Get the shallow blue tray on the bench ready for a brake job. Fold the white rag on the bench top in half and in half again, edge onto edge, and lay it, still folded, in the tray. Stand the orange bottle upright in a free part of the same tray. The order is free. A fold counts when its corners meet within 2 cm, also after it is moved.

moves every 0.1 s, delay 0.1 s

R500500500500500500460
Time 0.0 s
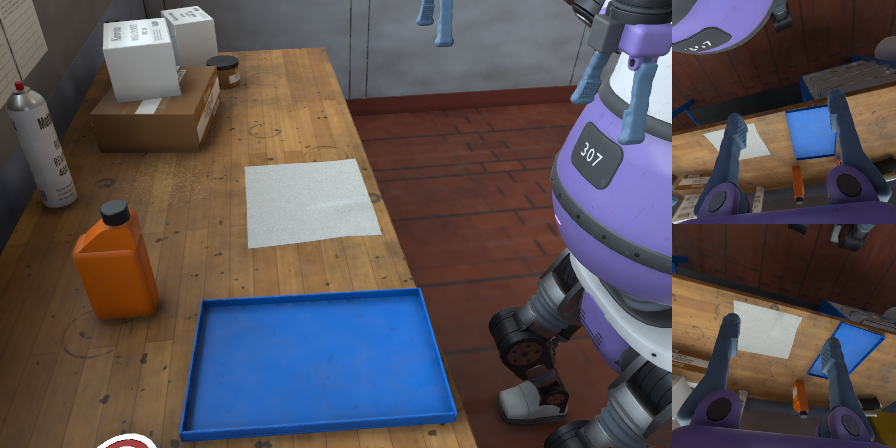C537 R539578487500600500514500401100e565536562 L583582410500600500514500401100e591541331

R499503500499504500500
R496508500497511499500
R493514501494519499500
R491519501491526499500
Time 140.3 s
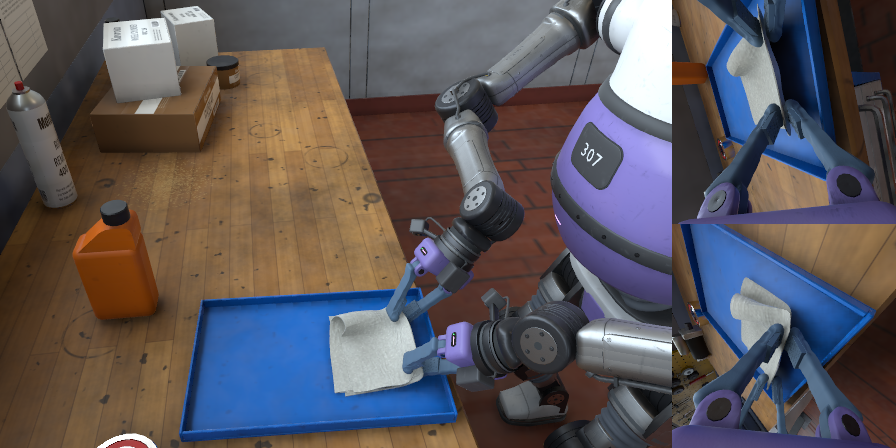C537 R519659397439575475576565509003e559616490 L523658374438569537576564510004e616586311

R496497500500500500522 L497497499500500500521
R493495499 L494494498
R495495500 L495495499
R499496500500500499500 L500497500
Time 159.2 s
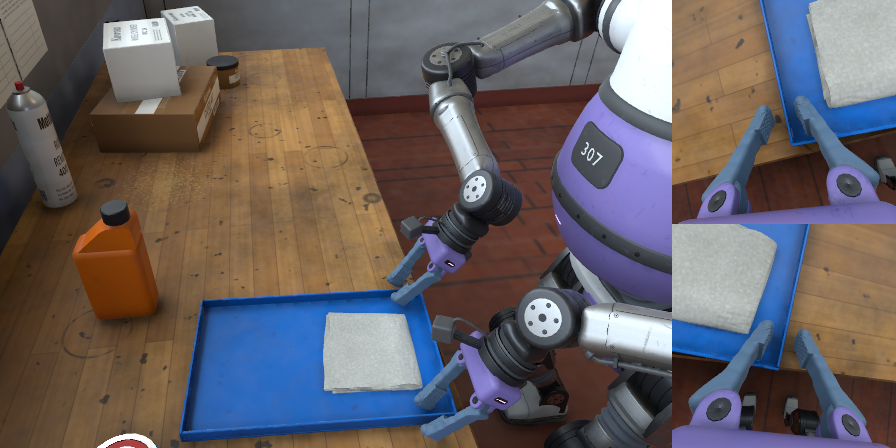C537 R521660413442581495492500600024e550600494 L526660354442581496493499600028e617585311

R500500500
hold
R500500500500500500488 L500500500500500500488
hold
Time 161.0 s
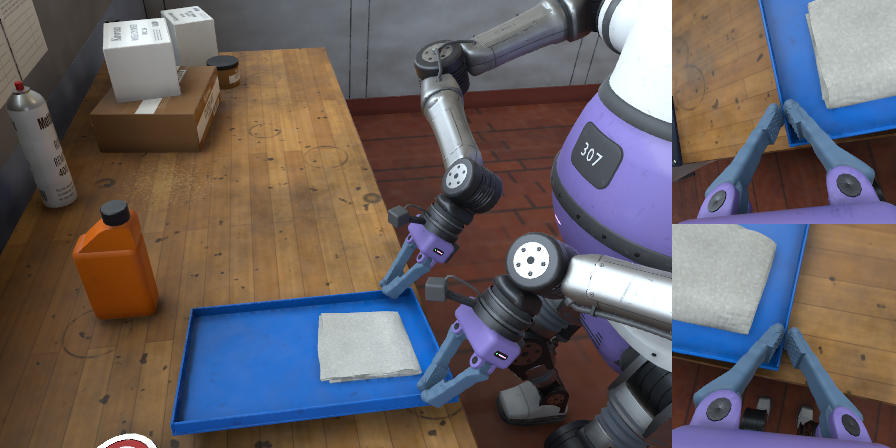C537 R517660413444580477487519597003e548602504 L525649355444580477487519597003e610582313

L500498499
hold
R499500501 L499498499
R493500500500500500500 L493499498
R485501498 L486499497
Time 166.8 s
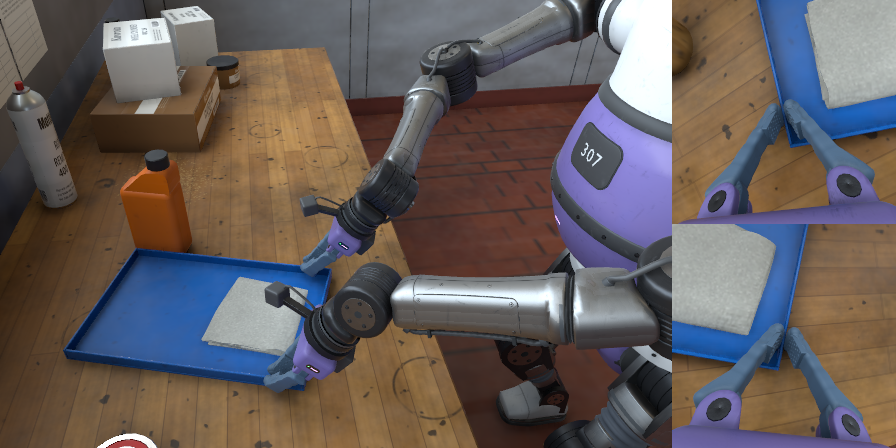C537 R485660430442581509517501599003e549599497 L475660372443582511518500598003e579591340

R508501516 L504499515
R507500512501501499500 L502499511501501501500
R504500507 L501499506
hold
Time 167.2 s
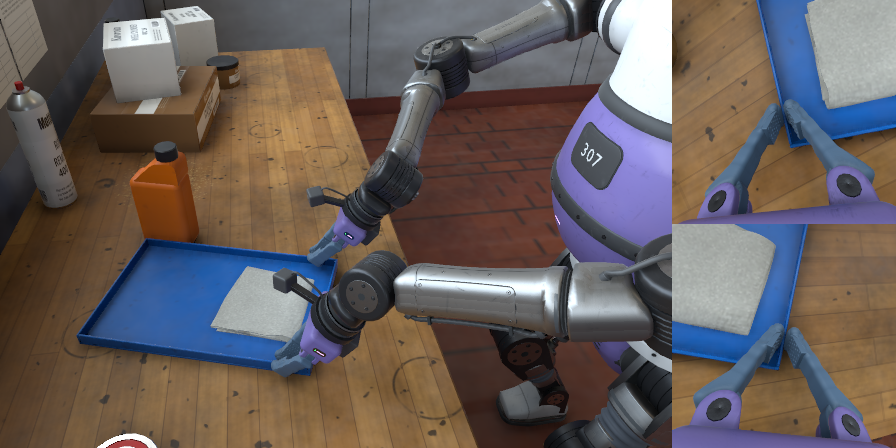C537 R487660434443581510518500598003e548599502 L477660376443581511519499598003e579591340

hold
R502500501
R502500502 L499499500
R503500505 L500499504
R504500510 L501499509
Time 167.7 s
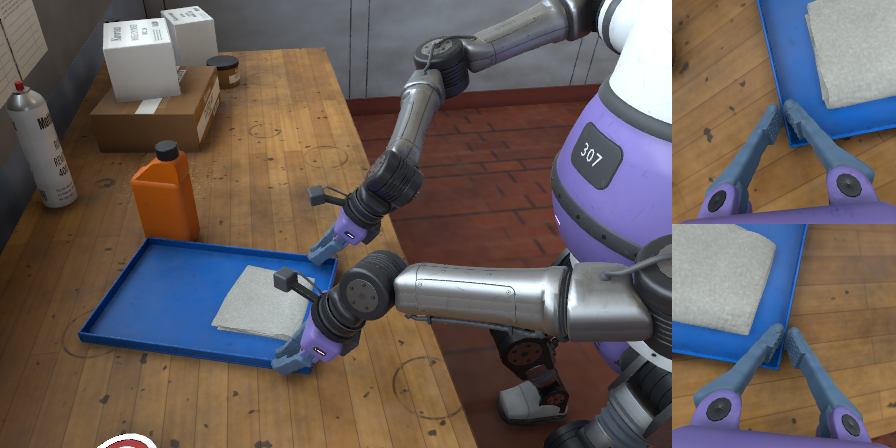C537 R488660435443581510518500598003e547599503 L477660377443581512519499598003e578591340

R505500516 L502499514
R505501519 L502499518
R506501521 L502499520
R506501521 L502499520
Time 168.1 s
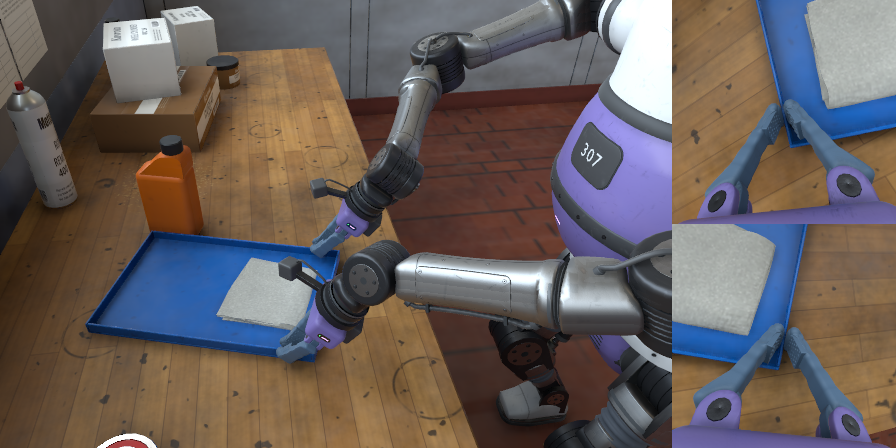C537 R489660441442581510518500598003e547599508 L478660383443581511519499598003e578591341

R506501521 L502498520
R506501521 L503498520
R507501521 L502498520
R507501520 L502499519
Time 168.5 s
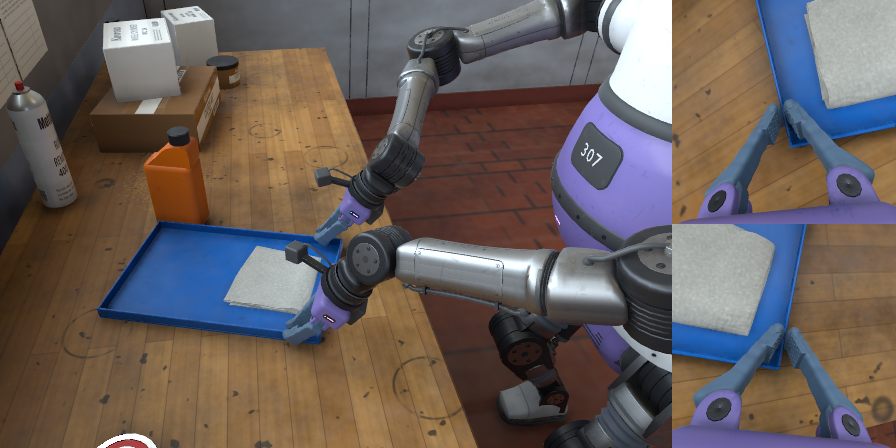C537 R490660449442581510518500598003e546599518 L480660391443581511518499598003e576592343

R506501516 L501499516
R504501512 L501498511
R503501507 L500498506
hold
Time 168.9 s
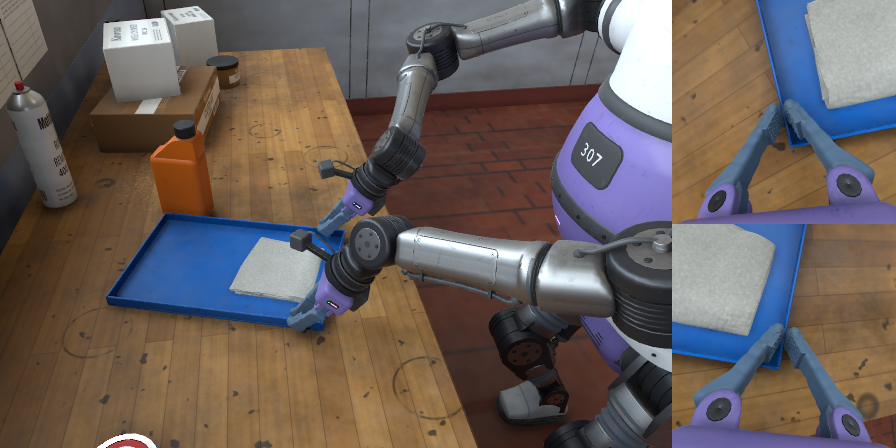C537 R491660455442581510518500598003e547599525 L481660397443581511519499598003e575592346

hold
hold
hold
R504501495500499500500 L503499493
R507501488 L507499486499499501500
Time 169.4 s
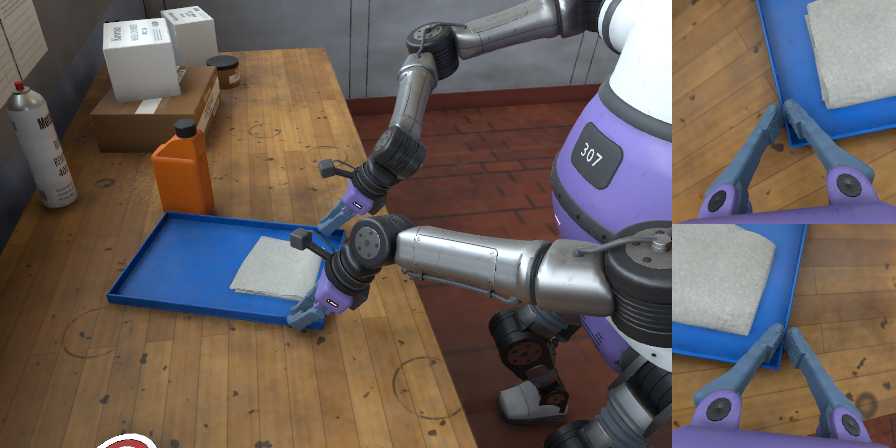C537 R491660455442581511518500598003e547599524 L481660397443581512519499598003e575592345

R510500478500498500500 L513500476499497500500
R512500472501497500500 L518501469500497500500e517495475
R514500470501496500500 L521500467501497500500e521494472
R515500471500496500500 L523499468500496500500e523495473
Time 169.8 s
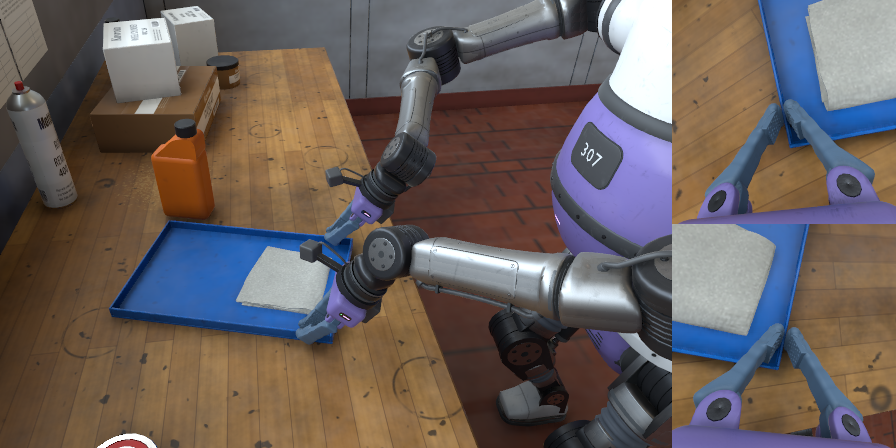C537 R496660445442581509515500599003e547600516 L487660387442581509516500599003e582591335

R515500472500496501500 L524500469500496500500e523496475
R516500473500496501500 L525500470500495500500
R517500474500496500500 L527500471500495500500
R518500475500495500500 L528500472499495500500
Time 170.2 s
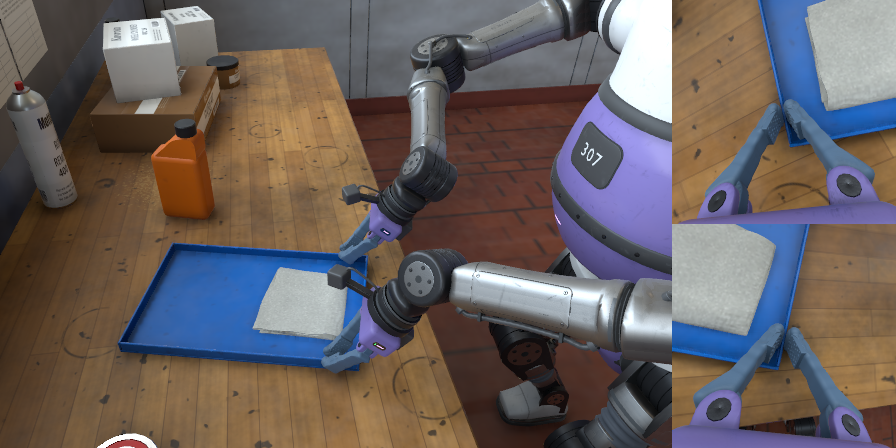C537 R503660433442581505509500600003e548601507 L497660374441581506509499600003e592589325

R519499476500495500500 L529500473499495499500
R519499477500495500500e502498485 L531500475500495499500
R520499479500495500500 L532501477500495500500
R521499480500495500500 L532501478500495500500
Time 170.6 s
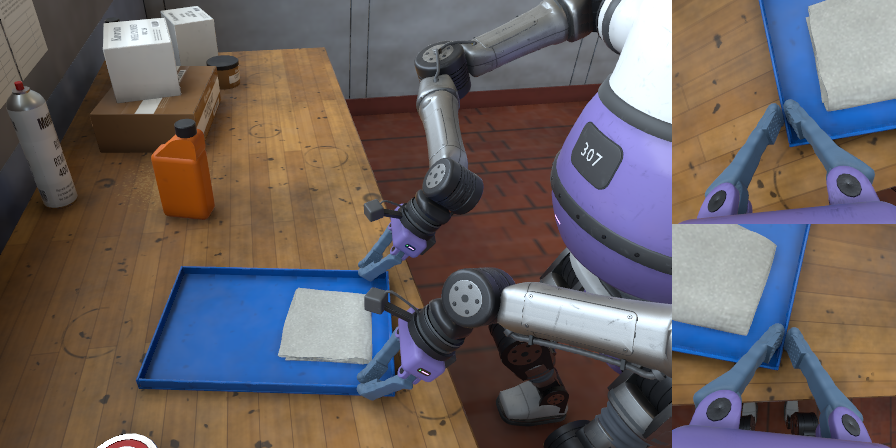C537 R510660423442581501502500600003e549601501 L508660365441581502503499600003e601588319

R521499481500494501500 L534501479500494500500
R520499483500494501500 L533501481500494500500e528493487
R516499489500496500500 L525501487499496500500
R509499494500498500500 L515501492
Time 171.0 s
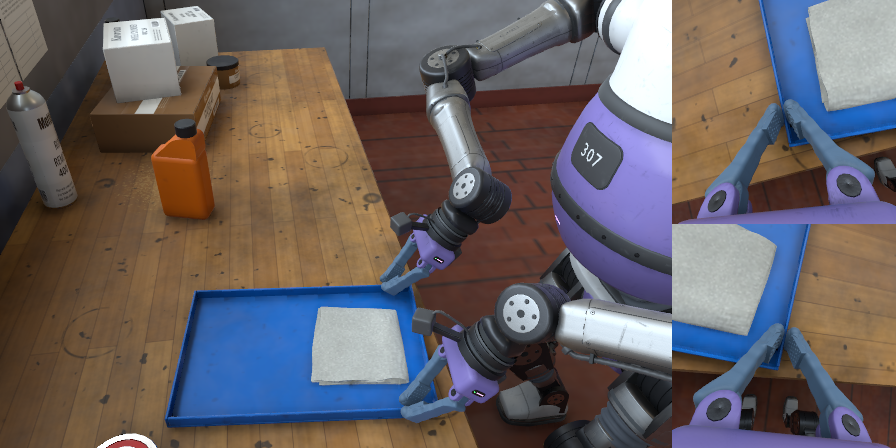C537 R520660414442581496493500600003e550602495 L523660355441581497494499600003e616586311

R503499497 L508501495500498499500
R501499500500500500520 L504501497500499499520
R500499501
hold
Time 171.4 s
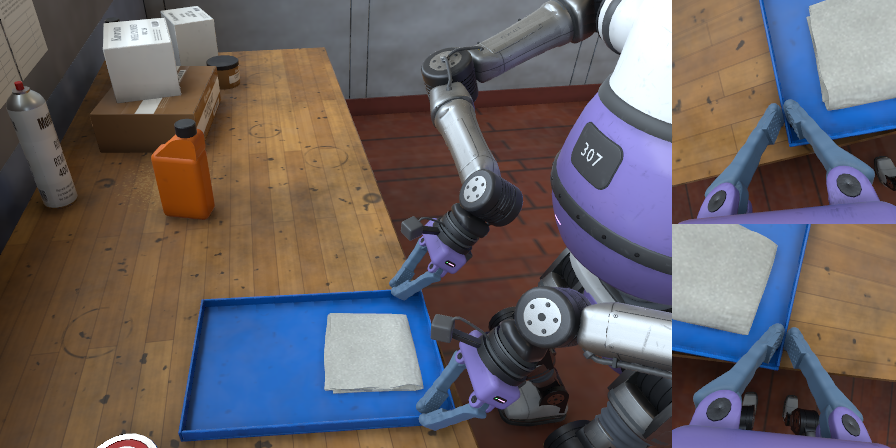C537 R522660413442581496492500600003e551602495 L526660354441581496493500600009e617586311

hold
hold
hold
L500500501
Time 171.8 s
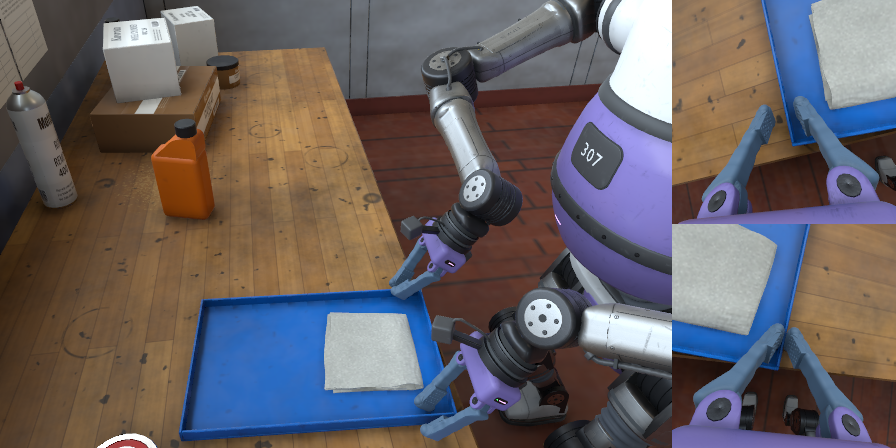C537 R522660413442581496492500600007e551602495 L526660354442581496493500600026e617586311

hold
hold
hold
R501488500 L502490500
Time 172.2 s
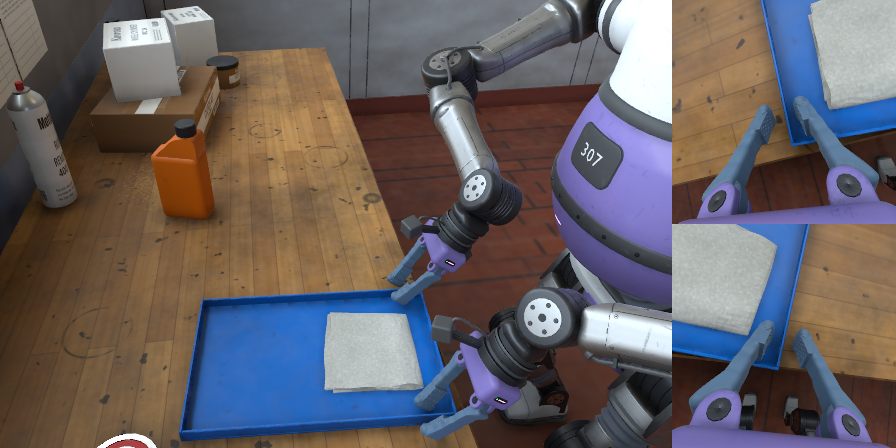C537 R522660413442581496492500600026e551602495 L526660354442581496493500600026e617586311

R502474501500500501500 L503478500
R496463507500500502500 L505467498
R486459514500501504500 L508461497500499501500
R474465522500501506500 L512460492500499502500
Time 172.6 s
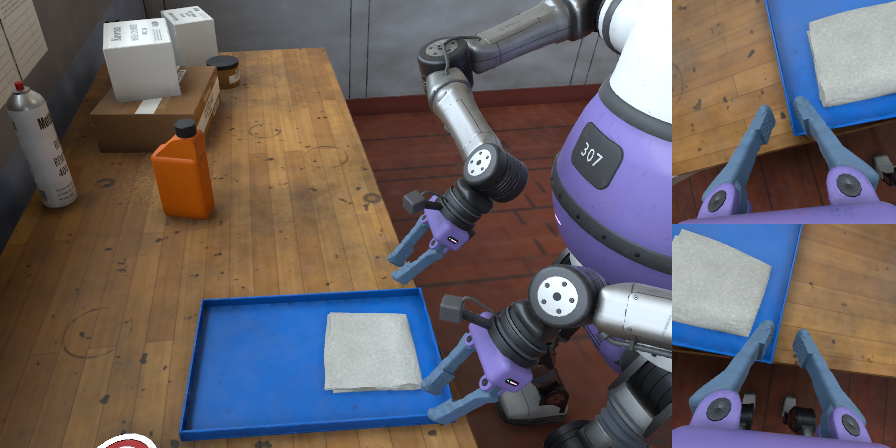C537 R519645417439579496493500600026e547595499 L528647353441581495492500600026e622581309

R466472528500502508540 L515462487500499503540
R462475531500502509540 L516463485500498503540
R461476531500502510540 L517463485499498503540
R461476530500502510540 L517463484499499504540
